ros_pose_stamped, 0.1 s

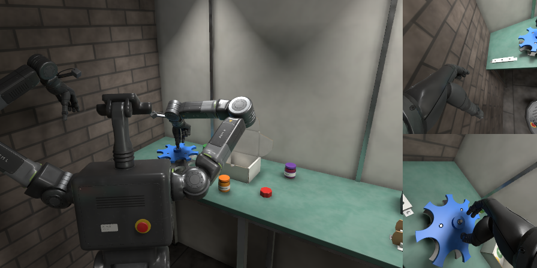R 494 -157 153, -1 -1 -100, 98 -22 0, 49, tips 15 14 124, 24 78 125, 6 79 126, -10 42 58, -22 41 53. L 317 257 375, 0 0 -100, -100 0 0, 96, tips 15 12 123, 21 -106 124, 4 -106 125, -13 -107 122, -28 -104 102. Base. Camera -767 -219 687, 93 -3 -36, -5 -100 -3
right_pose: {position: {x: 0.4939, y: -0.1568, z: 0.1526}, orientation: {x: 0.781, y: 0.625, z: -0.006, w: 0.003}}
right_gripper: {position: 0.0494}
right_thumb: {thumb_x: 0.0149, thumb_y: 0.0140, thumb_z: 0.1242}
right_index: {index_x: 0.0239, index_y: 0.0781, index_z: 0.1253}
right_middle: {middle_x: 0.0065, middle_y: 0.0787, middle_z: 0.1256}
right_ring: {ring_x: -0.0100, ring_y: 0.0418, ring_z: 0.0582}
right_little: {little_x: -0.0220, little_y: 0.0406, little_z: 0.0530}
left_pose: {position: {x: 0.3169, y: 0.2573, z: 0.3747}, orientation: {x: 0.708, y: -0.707, z: 0.000, w: 0.002}}
left_gripper: {position: 0.0960}
left_thumb: {thumb_x: 0.0150, thumb_y: 0.0120, thumb_z: 0.1231}
left_index: {index_x: 0.0211, index_y: -0.1056, index_z: 0.1242}
left_middle: {middle_x: 0.0040, middle_y: -0.1062, middle_z: 0.1253}
left_ring: {ring_x: -0.0126, ring_y: -0.1069, ring_z: 0.1215}
left_little: {little_x: -0.0282, little_y: -0.1044, little_z: 0.1022}
base: {forward: 0.0000, left: 0.0000, turn_left: 0.000}

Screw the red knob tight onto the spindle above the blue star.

right_pose: {position: {x: 0.4665, y: -0.1953, z: 0.1609}, orientation: {x: 0.786, y: 0.618, z: -0.007, w: 0.003}}
right_gripper: {position: 0.0574}
right_thumb: {thumb_x: 0.0150, thumb_y: 0.0104, thumb_z: 0.1246}
right_index: {index_x: 0.0239, index_y: 0.0829, index_z: 0.1257}
right_middle: {middle_x: 0.0064, middle_y: 0.0832, middle_z: 0.1261}
right_ring: {ring_x: -0.0100, ring_y: 0.0406, ring_z: 0.0626}
right_little: {little_x: -0.0220, little_y: 0.0396, little_z: 0.0569}
left_pose: {position: {x: 0.3167, y: 0.2570, z: 0.3751}, orientation: {x: 0.708, y: -0.707, z: 0.000, w: 0.001}}
